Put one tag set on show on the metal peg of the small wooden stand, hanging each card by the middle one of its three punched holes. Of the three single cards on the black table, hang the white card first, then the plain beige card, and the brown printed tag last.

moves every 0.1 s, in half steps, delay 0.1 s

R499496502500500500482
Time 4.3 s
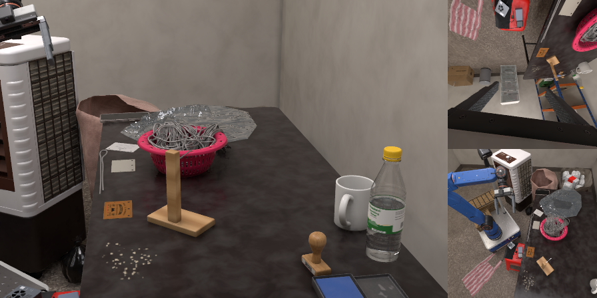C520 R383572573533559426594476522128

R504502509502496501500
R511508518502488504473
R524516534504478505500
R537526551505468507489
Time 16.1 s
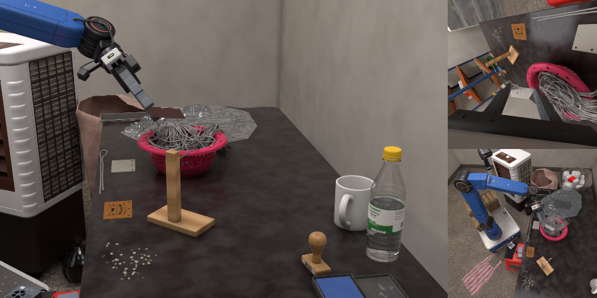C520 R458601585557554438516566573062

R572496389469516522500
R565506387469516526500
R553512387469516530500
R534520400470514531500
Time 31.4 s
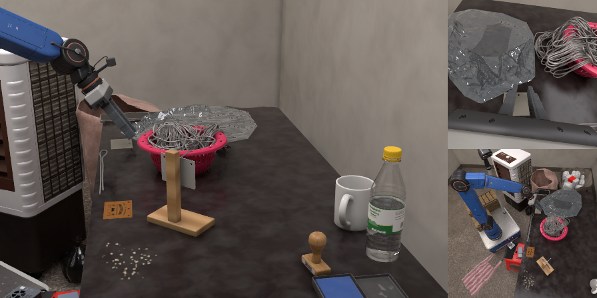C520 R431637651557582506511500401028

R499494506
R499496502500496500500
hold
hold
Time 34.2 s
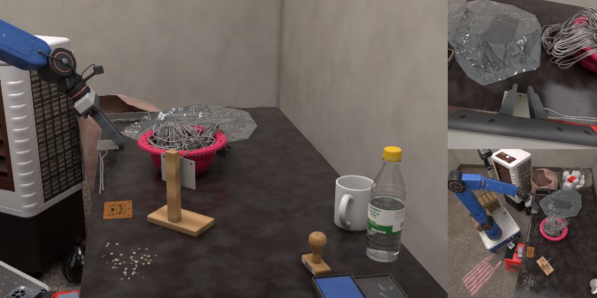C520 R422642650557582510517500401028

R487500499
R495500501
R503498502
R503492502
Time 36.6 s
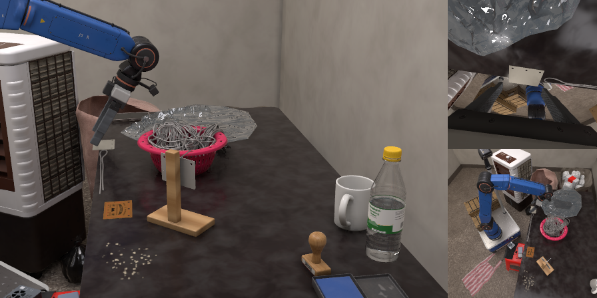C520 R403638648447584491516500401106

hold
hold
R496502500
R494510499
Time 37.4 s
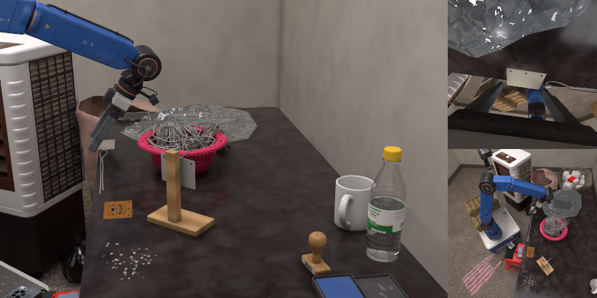C520 R401643648444582490516500401106

hold
R497498501500500500500
R497496501500500500478
hold
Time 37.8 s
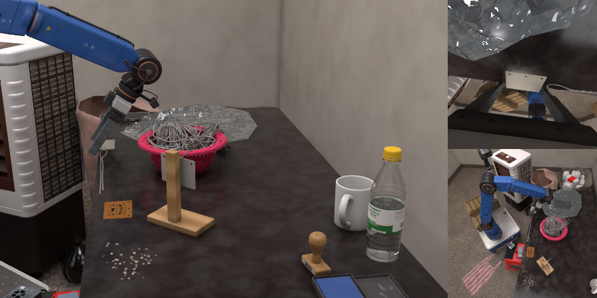C520 R401644648443582491516500401106

hold
hold
hold
hold
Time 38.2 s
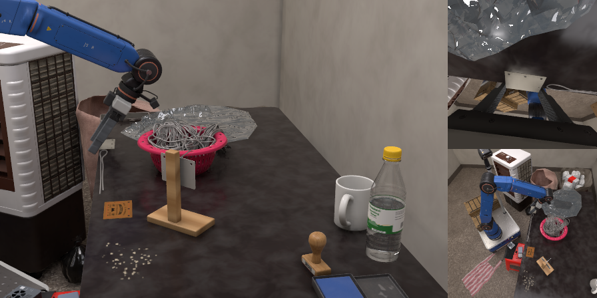C520 R401645648443582491516500401088

R498494499
R498486499
R498476499
R497462501
R497452501
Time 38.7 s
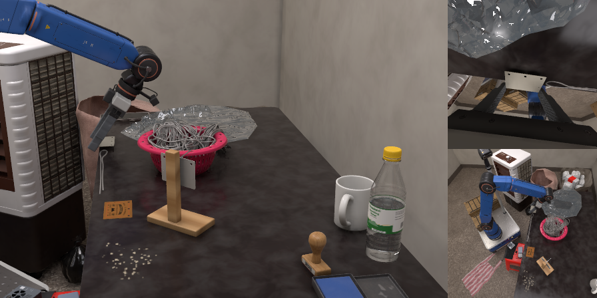C520 R401641648443582491516500401088

R498456499
R498470499
R498482499
hold
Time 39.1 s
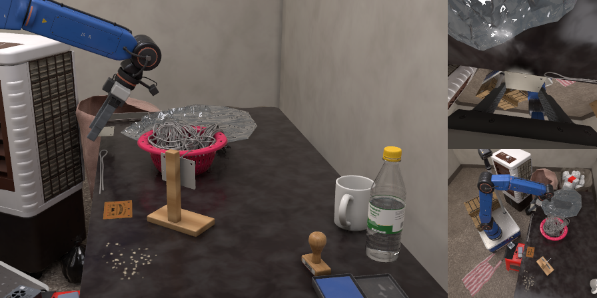C520 R401634648443582491516500401088

hold
hold
R505490491501502498500
R515480481499506495500
R532466465495514488500
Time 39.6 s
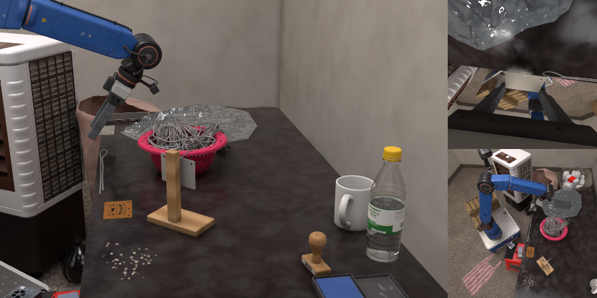C520 R402633646444582492514500401088

R547456451491520483500
R561446434484528479500
R570444422476536477500
R576444412471542474500
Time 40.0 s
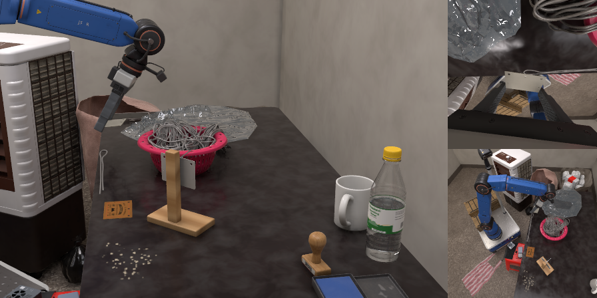C520 R413624635453588493496490401088

R578448408467546474500
R579454407467548474500
R579460407466548476500
R577468406466550476500
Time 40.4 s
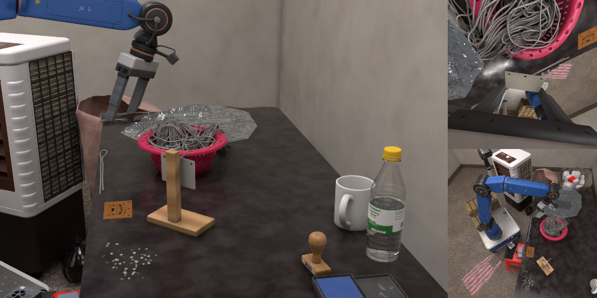C520 R428615618464593488465474410088

R575474405465550477500
R572480406465550477500
R573486408465550477500
R571492407465550477500
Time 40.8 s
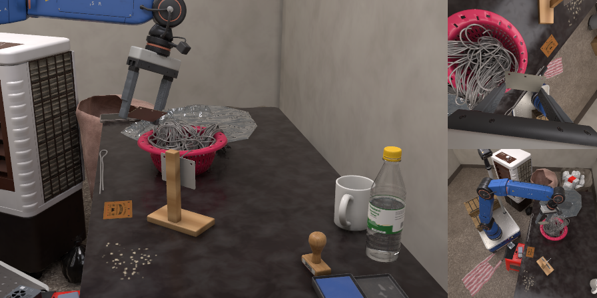C520 R444610597472593477431464438088

R570496406464550479500
R567500407464550479500
R566506409465548477500
R562510408463548476500
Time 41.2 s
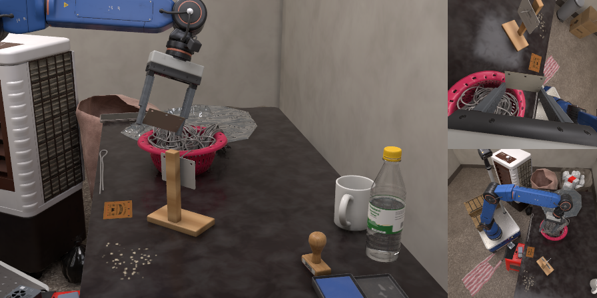C520 R461610575475589462408466483088

R559512409461548475500
R557516413461546475500
R553518415461544475500
R550518413462542474500
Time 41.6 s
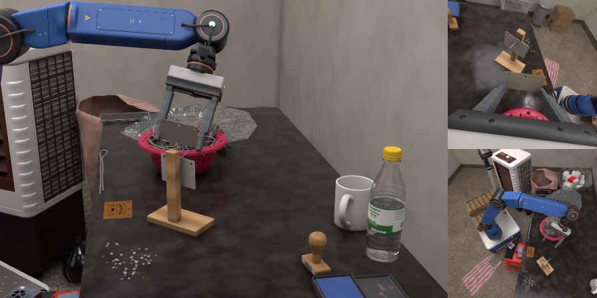C520 R473613556473581448404483523088

R548518417462540474500
R540518426466534476500
R531518437471528481500
R521510455480518486500
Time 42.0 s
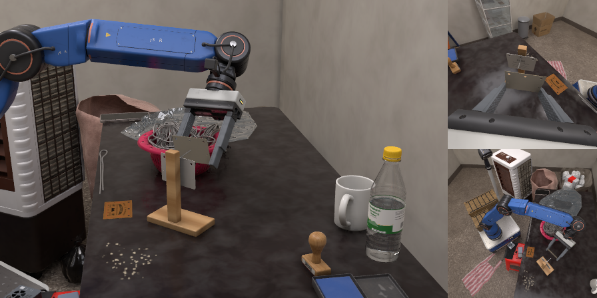C520 R482617541470572438413506548088

R515506469489510491500
R506500485494504494500
R501498494
hold
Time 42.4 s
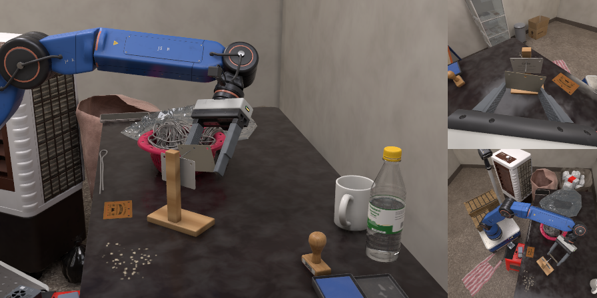C520 R486620534469568433419517555088

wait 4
R496494500
hold
hold
hold
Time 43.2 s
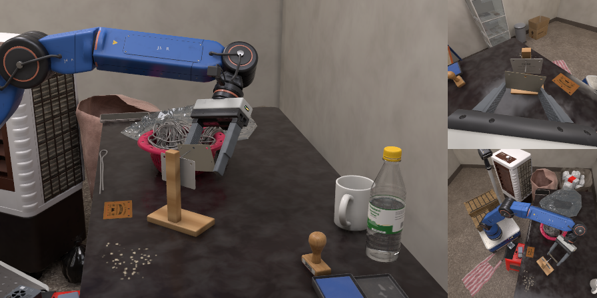C520 R485619533470568433419518555088

R496496495
R493496492
R491498488
R491498488
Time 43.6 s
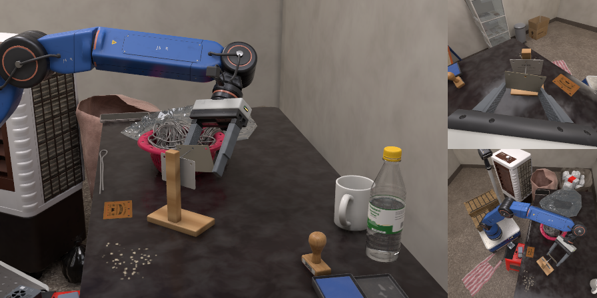C520 R485619532469568433419518555088

R491498488
R493498489
R493498492
R494496494
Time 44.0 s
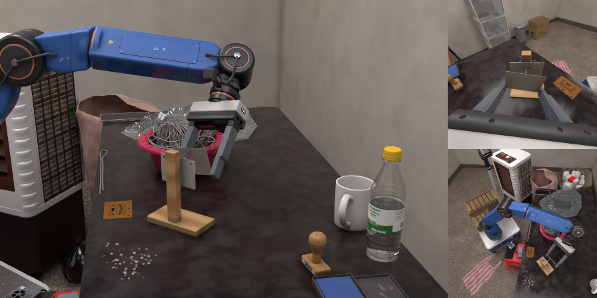C520 R483620530469568433419518555088

hold
hold
hold
R494498494
R489498487
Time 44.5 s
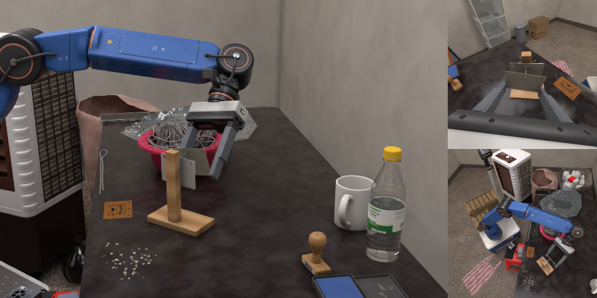C520 R483620529469568433419518555088

R484498479
R482498476
R485500478
R488500484500500500540
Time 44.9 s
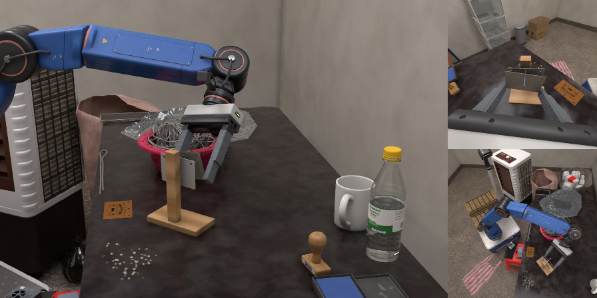C520 R480621525469568433419518555088

hold
hold
hold
hold
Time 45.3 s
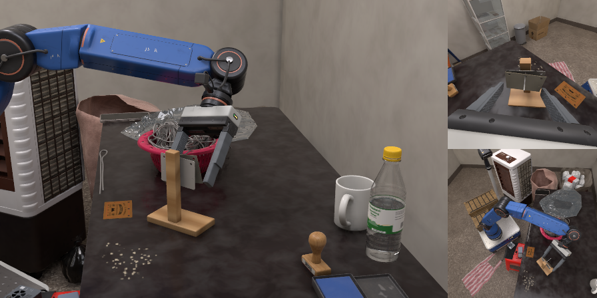C520 R479621523469568433419517555117

hold
hold
hold
hold
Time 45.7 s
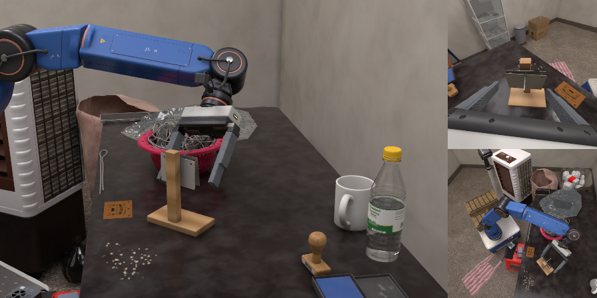C520 R479621523469568433419517555128

hold
hold
R501490505
R505484515500500500482
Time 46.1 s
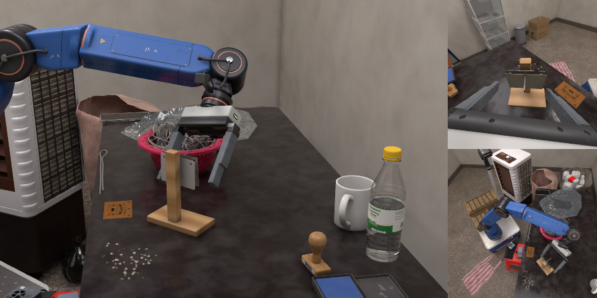C520 R479621524469568433419517555128

R509478528503498502500
R508474539507492504466
R499474546516480509500
R489474547525468512460
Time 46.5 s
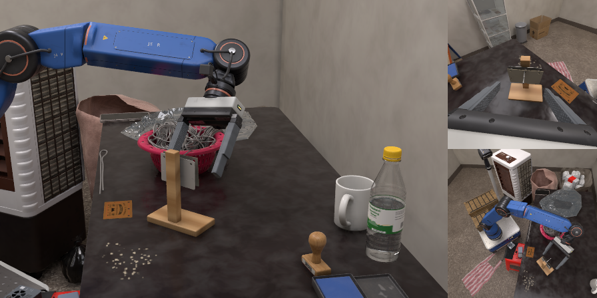C520 R481618529470569434417515554120

R477480540535454515483
R467486534540442518477
R456492528543434518500
R452494528543432513480
